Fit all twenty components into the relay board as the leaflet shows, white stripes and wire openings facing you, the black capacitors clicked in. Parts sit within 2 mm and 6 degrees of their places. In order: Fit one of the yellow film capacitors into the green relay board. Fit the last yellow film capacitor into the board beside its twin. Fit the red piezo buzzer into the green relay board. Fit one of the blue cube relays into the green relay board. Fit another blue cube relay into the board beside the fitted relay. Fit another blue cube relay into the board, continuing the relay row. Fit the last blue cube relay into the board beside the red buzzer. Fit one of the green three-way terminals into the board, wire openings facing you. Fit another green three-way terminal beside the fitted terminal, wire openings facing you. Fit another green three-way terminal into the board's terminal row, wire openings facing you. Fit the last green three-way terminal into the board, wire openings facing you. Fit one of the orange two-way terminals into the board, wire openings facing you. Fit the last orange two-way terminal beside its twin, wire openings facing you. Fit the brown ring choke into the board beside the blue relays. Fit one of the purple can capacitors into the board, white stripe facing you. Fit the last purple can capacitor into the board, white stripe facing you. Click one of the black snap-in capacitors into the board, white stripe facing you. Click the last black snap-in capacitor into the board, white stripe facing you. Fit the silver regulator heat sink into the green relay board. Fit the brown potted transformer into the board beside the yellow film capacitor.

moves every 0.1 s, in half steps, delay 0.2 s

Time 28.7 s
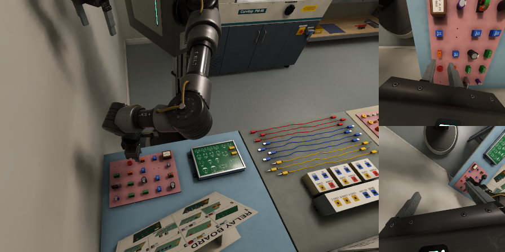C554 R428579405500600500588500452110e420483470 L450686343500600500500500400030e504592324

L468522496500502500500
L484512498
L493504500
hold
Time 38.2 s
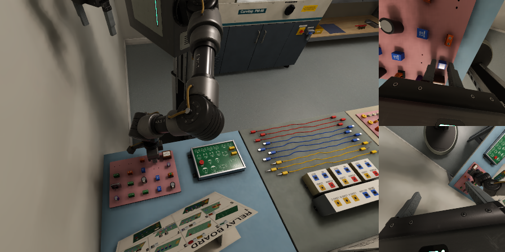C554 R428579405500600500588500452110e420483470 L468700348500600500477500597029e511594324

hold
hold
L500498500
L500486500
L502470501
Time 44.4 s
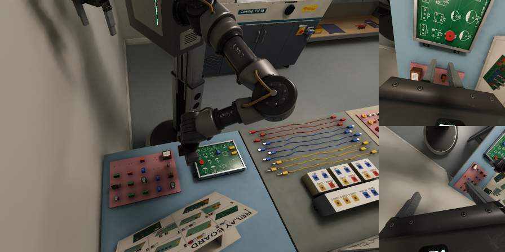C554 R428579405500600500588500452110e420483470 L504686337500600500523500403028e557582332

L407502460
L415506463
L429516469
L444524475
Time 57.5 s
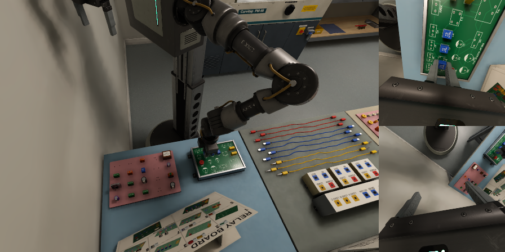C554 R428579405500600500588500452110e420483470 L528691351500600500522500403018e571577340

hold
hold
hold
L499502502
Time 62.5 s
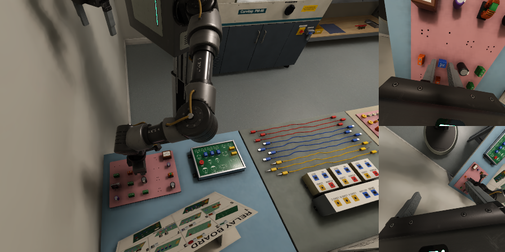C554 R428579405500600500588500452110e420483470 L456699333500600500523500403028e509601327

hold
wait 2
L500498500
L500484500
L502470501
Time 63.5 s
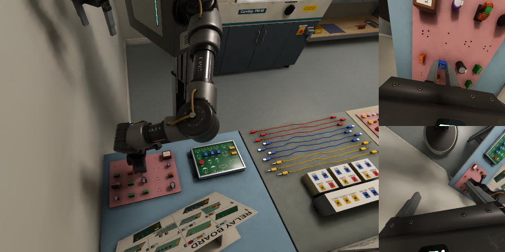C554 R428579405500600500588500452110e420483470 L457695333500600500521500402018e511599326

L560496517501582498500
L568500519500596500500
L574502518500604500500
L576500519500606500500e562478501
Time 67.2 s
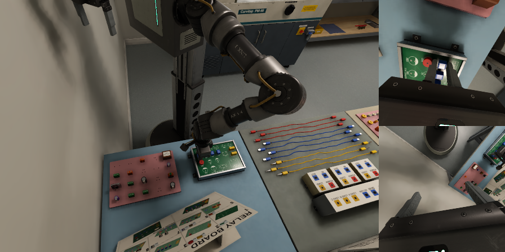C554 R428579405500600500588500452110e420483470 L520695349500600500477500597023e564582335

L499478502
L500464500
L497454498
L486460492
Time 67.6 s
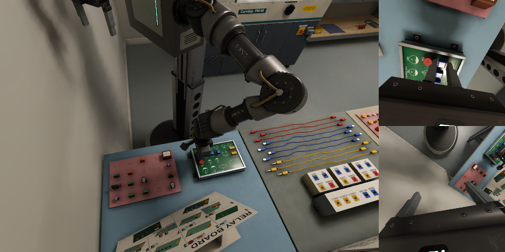C554 R428579405500600500588500452110e420483470 L520692349500600500477500597023e564581335

L472478481
L453494467
L432500451
L415500440
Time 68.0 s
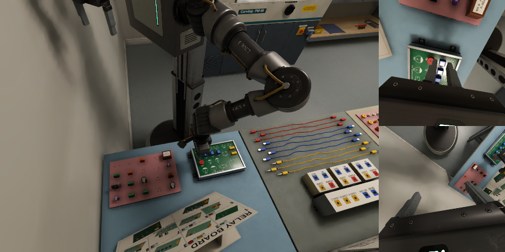C554 R428579405500600500588500452110e420483470 L517686347500600500477500597023e565578336

L407500434e413516462
L403500432
L403500432
L402500434
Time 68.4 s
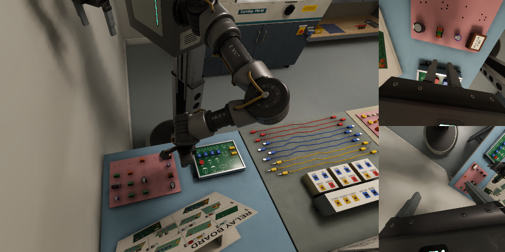C554 R428579405500600500588500452110e420483470 L497686333500600500477500597023e548582327

L402498431
L407500434
L413504439
L424512448
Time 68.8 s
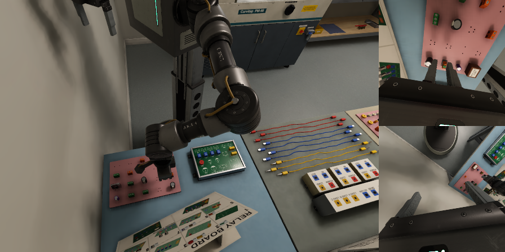C554 R428579405500600500588500452110e420483470 L477686319500600500477500597023e529585323

L440520457
L456524469
L473520479
L486512489
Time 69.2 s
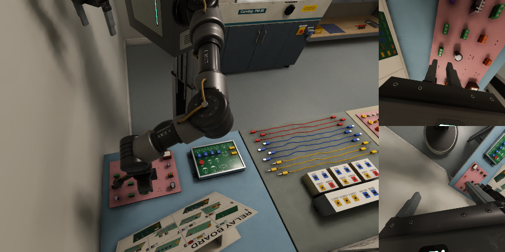C554 R428579405500600500588500452110e420483470 L464690310500600500477500597023e515589323

hold
hold
hold
hold
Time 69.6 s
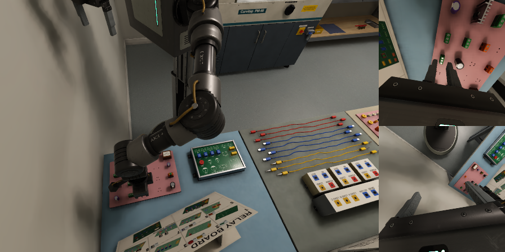C554 R428579405500600500588500452110e420483470 L462691308500600500477500597023e512590323

L500512500
L500524500
L502534501
L500536500
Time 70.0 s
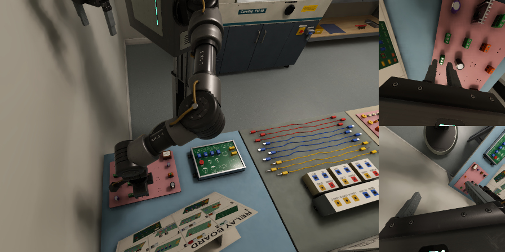C554 R428579405500600500588500452110e420483470 L462693308500600500477500597023e512590323

L499530502
L499516502500500500485
L502506501
hold
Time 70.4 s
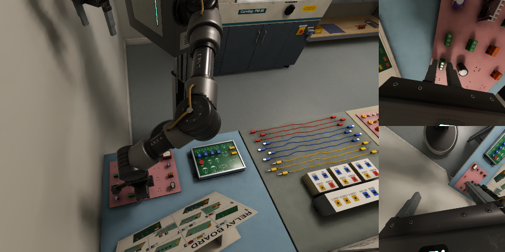C554 R428579405500600500588500452110e420483470 L462699308500600500477500597023e510594324

L500500500
L500498500
L500486500e501484496
L500470500500498500500
L508448506500490500500
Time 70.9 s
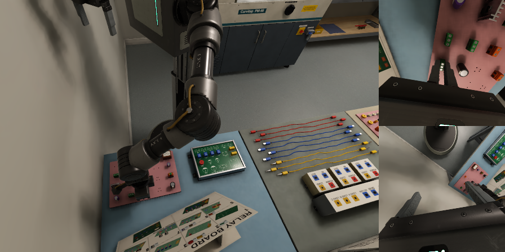C554 R428579405500600500588500452110e420483470 L462699308500600500477500597012e510594324

L519440514500480500500
L538452526500460500500
L555474539501438498500
L574492551501418498500
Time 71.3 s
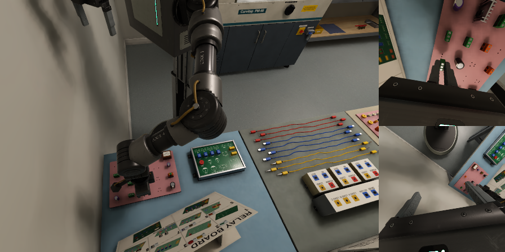C554 R428579405500600500588500452110e420483470 L465689310500600499467500595012e517588323

L584498558502404501500
L593500563502396501500
L592500564500394500500
L593500566501392498500
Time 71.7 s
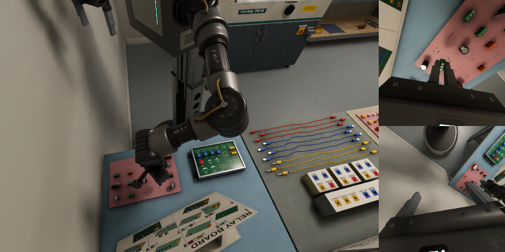C554 R428579405500600500588500452110e420483470 L480687320500600500420500560012e535588325

L591500566500394500500
L592500564500392500500e579478527
L592500564502392501500e577472531
L592500564502394501500e575470534
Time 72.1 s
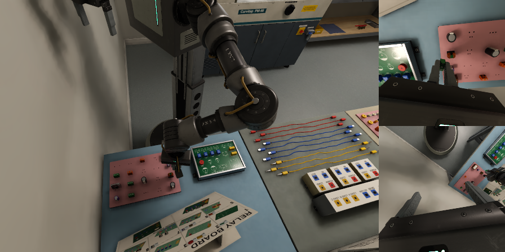C554 R428579405500600500588500452110e420483470 L497687332500600500400500499012e549586329

L593500566502394501500
L593500566501394498500
L590500563501394498500
L585500560500400500500
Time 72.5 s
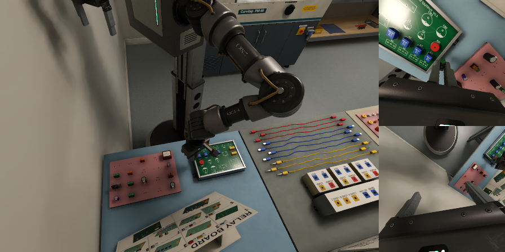C554 R428579405500600500588500452110e420483470 L515687345500600500428499431012e564580335

L579500555500408500500
L565500547500424500500
L551504536500440500500
L535514524502460501500
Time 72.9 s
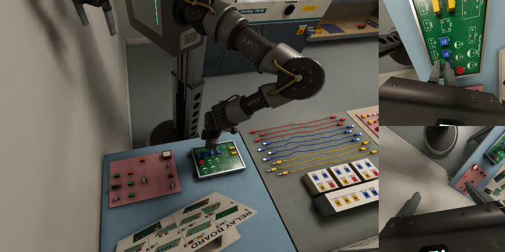C554 R428579405500600500588500452110e420483470 L535688358500600500497500400012e577571344

L522522514502476501500
L510522507500488500500
L502514504
L500508500
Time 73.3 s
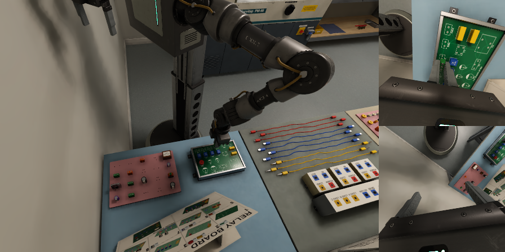C554 R428579405500600500588500452110e420483470 L541691362500600500522500403012e578571344

hold
hold
hold
hold
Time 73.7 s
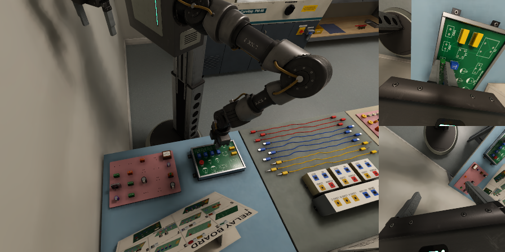C554 R428579405500600500588500452110e420483470 L542692362500600500523500403012e577572344

L500502500
L500506500
L499510502
L499512502
L500510500
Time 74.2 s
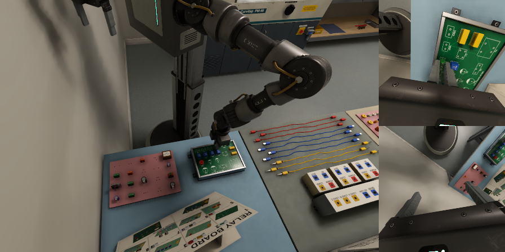C554 R428579405500600500588500452110e420483470 L542693362500600500523500403012e577573344

L500504500
hold
hold
L500504500500500500510
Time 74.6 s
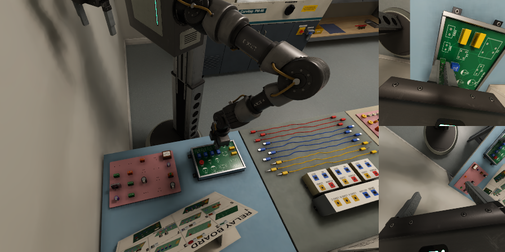C554 R428579405500600500588500452110e420483470 L541694363500600500523500403012e576573343

L500504500500500500505
hold
hold
hold
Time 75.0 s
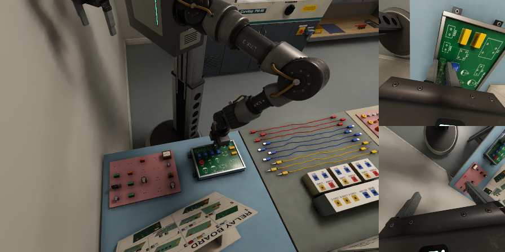C554 R428579405500600500588500452110e420483470 L541695363500600500523500403017e576574343

hold
L500496500
L500484500
L497472500
L490466497
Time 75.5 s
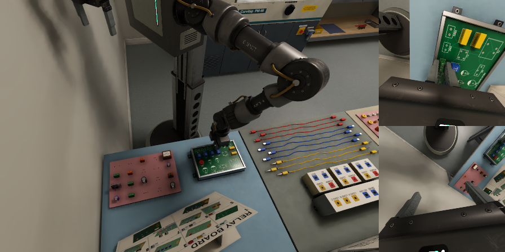C554 R428579405500600500588500452110e420483470 L542694362500600500523500403017e577573344

L479468494500500500505
L458480486
L437492480499500502500
L413500472
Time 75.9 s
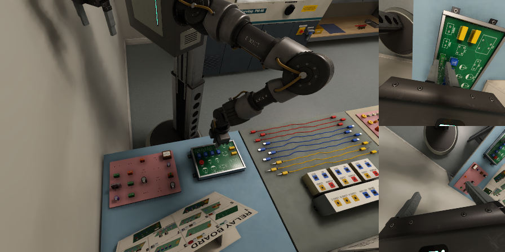C554 R428579405500600500588500452110e420483470 L539688362500600500523500403020e577571344

L401500468500500503500
L391500465e427552455
L391500465
L392500464
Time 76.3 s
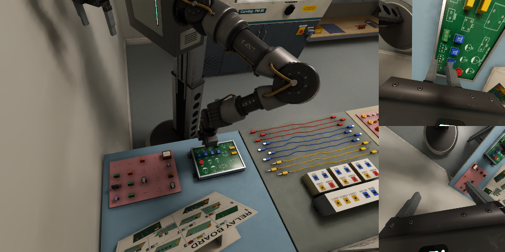C554 R428579405500600500588500452110e420483470 L521687356498600500523500403022e567580337

L393500466499500502500
L393500466
L393500466
L391500465499500502500
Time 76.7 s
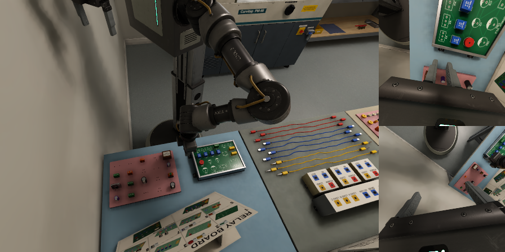C554 R428579405500600500588500452110e420483470 L502688350498600500523500403022e553587331

L392500464e408518478
L392498464500500503500e408510483
L391498465
L393498466498500503500
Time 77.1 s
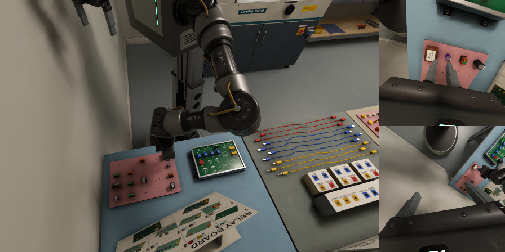C554 R428579405500600500588500452110e420483470 L480688343497600499523500403022e535592326

L393500466
L395500466499500502500
L394500465500500503500
L400500467
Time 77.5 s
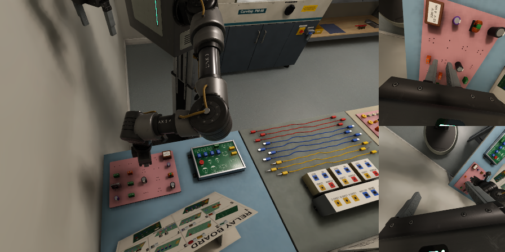C554 R428579405500600500588500452110e420483470 L456688335495600499523500403022e511595324

L409504471499500502500e416498512
L424510475
L442516481498500503500
L461516488
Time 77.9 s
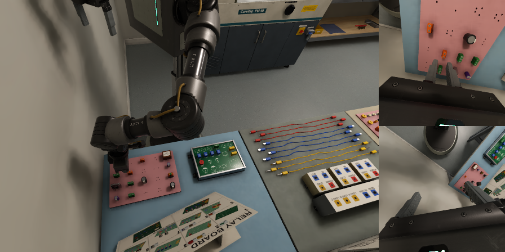C554 R428579405500600500588500452110e420483470 L436688328494600499523501403022e494595327

L476512492
hold
hold
hold
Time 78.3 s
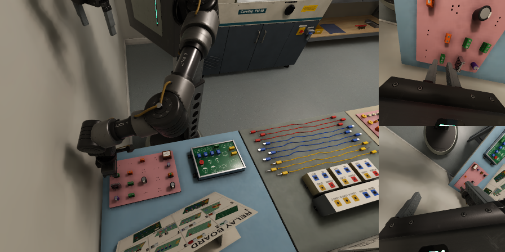C554 R428579405500600500588500452110e420483470 L428691326493600499523500403022e488597329

L498512499
L495524496
L496536499
L498536499
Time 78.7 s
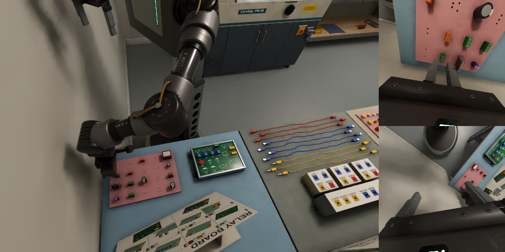C554 R428579405500600500588500452110e420483470 L428692326493600498523500403022e488597329

L500528500
L500516500500500500487
hold
hold
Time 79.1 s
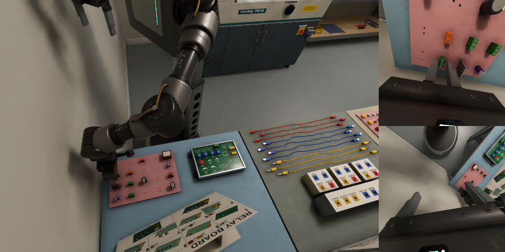C554 R428579405500600500588500452110e420483470 L427698325493600499523500403022e486601331

hold
L500496500
L500484500
L502470501
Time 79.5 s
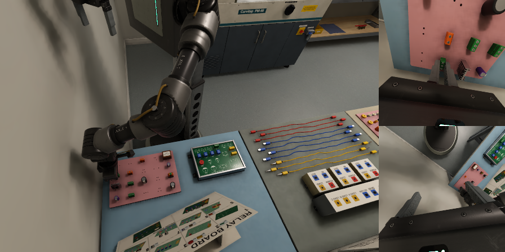C554 R428579405500600500588500452110e420483470 L428699325493600499523500403012e486602331

L509456504500508500500
L523452510500518500500
L544462515500538500500
L566484522500554500500e560474477
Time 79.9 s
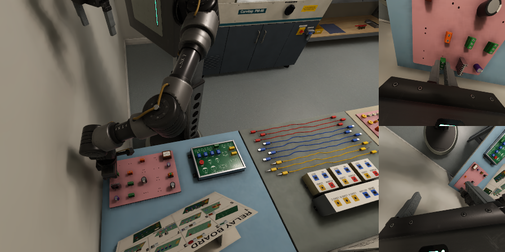C554 R428579405500600500588500452110e420483470 L429693326493600499520500402012e490597329

L588496529500574500500e574476478
L602500534501586498500
L610500540501592498500
L613500540501596498500
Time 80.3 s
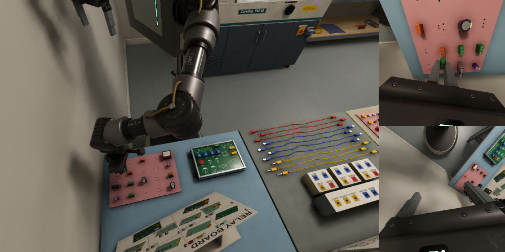C554 R428579405500600500588500452110e420483470 L440689330492600501486499401012e500593325

L611500539500596500500
L611500539500596500500
L611500539500594500500
L611500539501594498500
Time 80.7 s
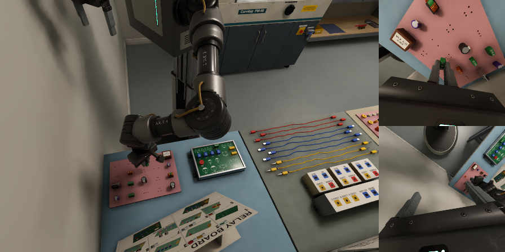C554 R428579405500600500588500452110e420483470 L466689338495600505422499437012e523589323

L612500537501596498500e577482511
L611500539501596498500e575482514
L612500537500596500500e581480519
L611500536500594500500e578482523
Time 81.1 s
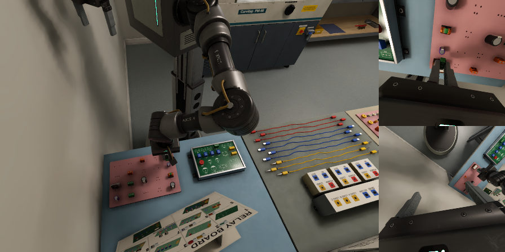C554 R428579405500600500588500452110e420483470 L488689346500600507400500499012e539586325

L612500537500596500500
L609500538500594500500
L605500534500590500500
L595500530500582500500
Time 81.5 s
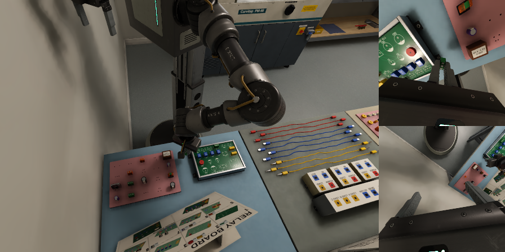C554 R428579405500600500588500452110e420483470 L511689353504600505421500561012e556582331

L579500525501568498500
L560500520500554500500
L540506513500538500500
L527512508500524500500
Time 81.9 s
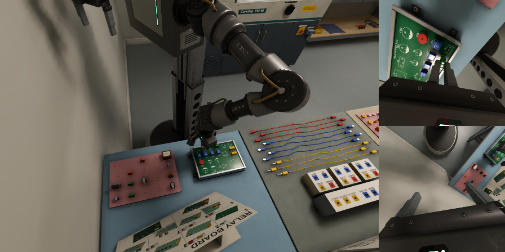C554 R428579405500600500588500452110e420483470 L528689359507600503458500591012e566579336

L512512504
L502508501
L497504500
hold
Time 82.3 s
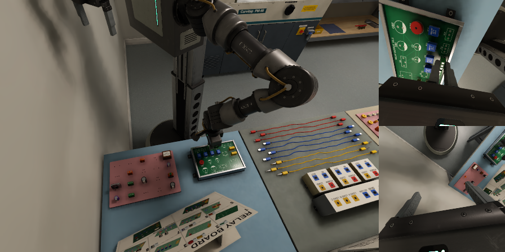C554 R428579405500600500588500452110e420483470 L534691361507600501476500597012e570578339

hold
L502502501
L504504501
L504506501
L502506501
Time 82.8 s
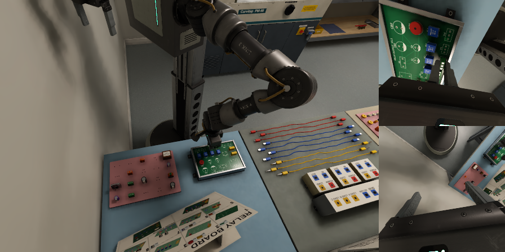C554 R428579405500600500588500452110e420483470 L534692361507600501476500597012e570578339

L500508500
L500510500
L500508500
hold
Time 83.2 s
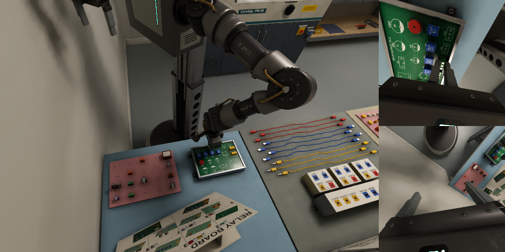C554 R428579405500600500588500452110e420483470 L534693361507600502476500597012e569579339

hold
hold
L499504502500502500510
L499504502500502500505
hold
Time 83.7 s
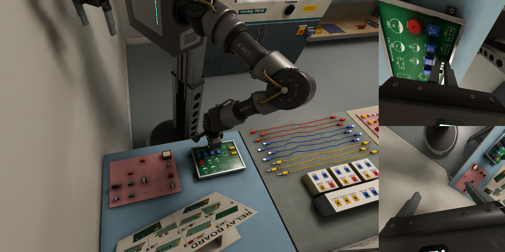C554 R428579405500600500588500452110e420483470 L535694361507600501477500597012e569579338

L500502500
L500492497
L500478500
L499462502
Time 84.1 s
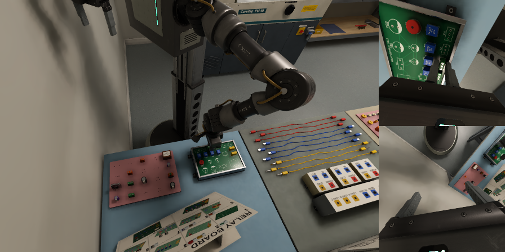C554 R428579405500600500588500452110e420483470 L535694361507600501477500597017e569579338

L497452500
L486458495500500500505
L471474485
L451492475
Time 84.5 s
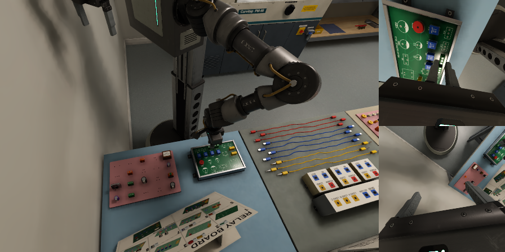C554 R428579405500600500588500452110e420483470 L534686360507600501477500597021e573575340

L429500464500500503500
L414502458e431522458
L405500453
L401498452499500502500
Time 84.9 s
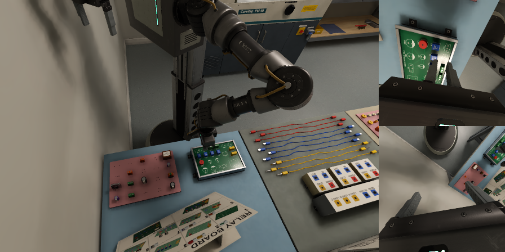C554 R428579405500600500588500452110e420483470 L523685355506600502477500597022e567578337

L401500452
L401500452499500502500
L400500450499500502500
L402500451499500502500e416504474
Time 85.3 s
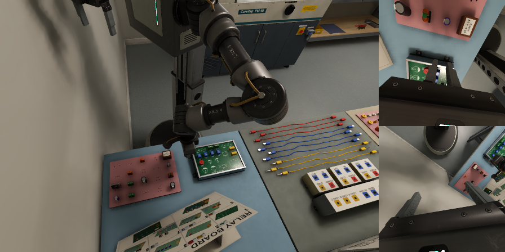C554 R428579405500600500588500452110e420483470 L503685345505600501477500597022e551582328

L402500451498500503500
L401498452
L402498454500500503500
L401500452500500503500
